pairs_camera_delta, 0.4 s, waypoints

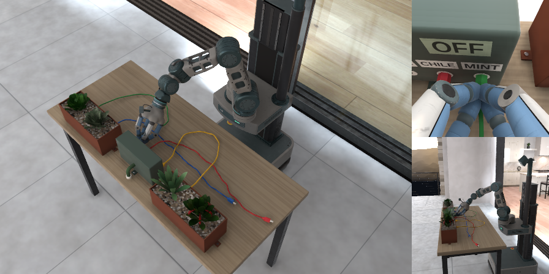R -273 8 1732, -45 86 22, -20 -34 92, 6, tips 0 -11 160, 8 0 160, 0 14 159, -12 0 160. Camera 1415, -1 -62 -78

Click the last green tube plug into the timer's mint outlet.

position x=-11 y=+7 z=-9 rotation rx=-0.4 ry=-0.5 rz=+0.4 grip=-6 thumb thumb_x=+0 thumb_y=+12 thumb_z=-6 index index_x=-15 index_y=+0 index_z=-9 middle middle_x=+0 middle_y=-13 middle_z=-6 ring ring_x=+14 ring_y=+0 ring_z=-7
